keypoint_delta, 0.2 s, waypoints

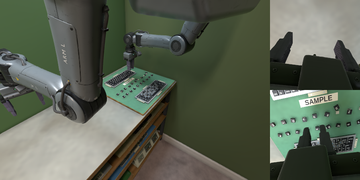R -32 449 906, 0 100 2, 59 -2 81, 22. L -453 396 430, 0 100 0, 76 0 65, 94. Base. Camera 606, 0 58 81, 100 0 0

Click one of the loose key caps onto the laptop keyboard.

R505500496499500500499500500 L500500500 B500500499
